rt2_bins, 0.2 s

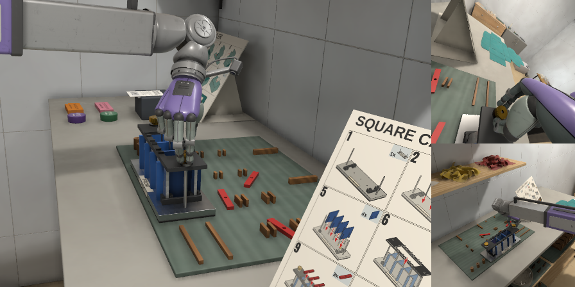R 671 -48 935, -1 -1 -100, -57 -82 2, 23, tips 14 27 122, 23 64 123, 7 65 123, -8 29 64, -17 31 56. Base. Camera 343 -800 1229, 43 84 -32, 90 -44 4

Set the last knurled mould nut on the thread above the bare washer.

0 128 128 128 128 128 128 186 127 126 128 128 130 128 128 130 128 129 129 128 128 128 128 128 128 128
